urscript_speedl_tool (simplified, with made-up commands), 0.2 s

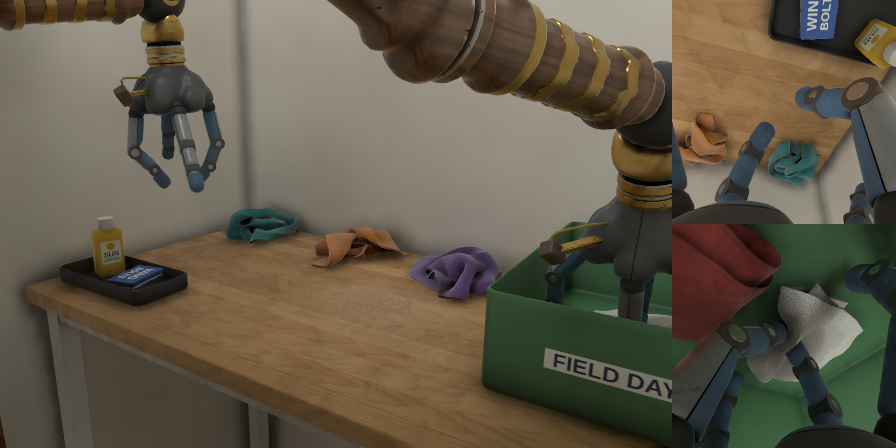R 361 290 630, 18 95 26, 54 -32 78, 4, tips 0 -10 179, 85 0 180, -1 14 181, -84 0 180. L -261 154 940, 4 100 7, -91 7 -40, 37, tips 0 28 179, 144 0 160, 0 -28 179, -144 0 159. Base. Camera 339, 0 25 97, 100 0 0

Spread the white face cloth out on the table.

right: speedl(in_tool([-0.001, 0.043, -0.031, -0.09, 0.01, 0.00]), a=5)
right: rq_move(255)
right: set_thumb([0.000, 0.000, 0.000])
right: set_index([0.000, 0.000, 0.000])
right: set_middle([0.000, 0.000, 0.000])
right: set_ring([0.000, 0.000, 0.000])
left: speedl(in_tool([0.000, 0.000, 0.000, 0.00, 0.00, 0.00]), a=5)
left: rq_move(207)
left: set_thumb([0.000, 0.000, 0.000])
left: set_index([0.000, 0.000, 0.000])
left: set_middle([0.000, 0.000, 0.000])
left: set_ring([0.000, 0.000, 0.000])
set_base([0.000, 0.000, 0.00])
